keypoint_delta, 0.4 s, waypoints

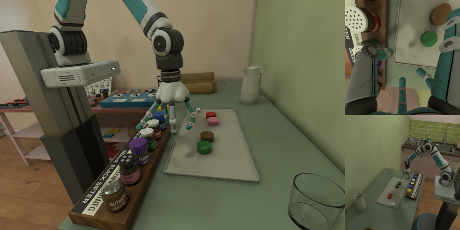R -13 243 477, 0 100 0, 53 0 -85, 75, tips 0 -46 146, 113 -37 129, 27 37 146, -27 37 146, -113 -37 129. Base. Camera 390, -4 40 92, 100 9 0

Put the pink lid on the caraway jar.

R586523614499500506504501498t500499500i500501500m500500500r500500500l500500500 B500500500
